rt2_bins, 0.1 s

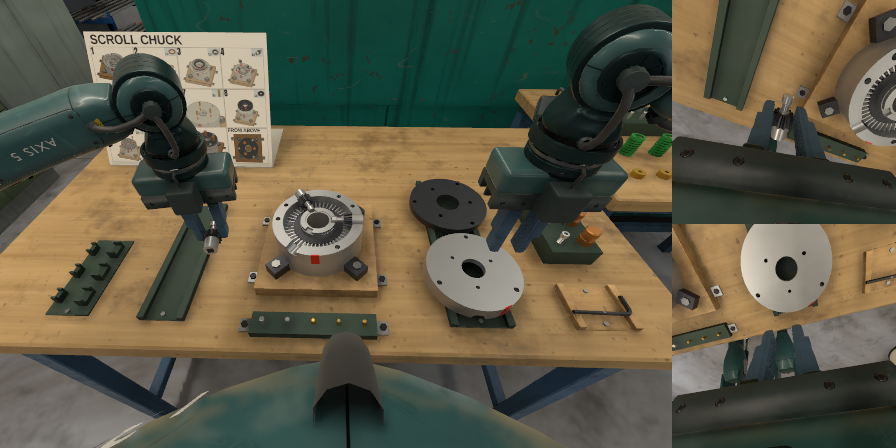R 358 -206 1040, -1 -1 -100, -2 -100 1, 20. L 412 200 988, 1 1 -100, 19 -98 0, 24. Base. Head 2 47. Camera 109 2 1331, 68 2 -73, 3 -100 0

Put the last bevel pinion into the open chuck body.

0 128 128 128 128 128 128 208 132 108 130 128 128 102 255 128 128 128 128 128
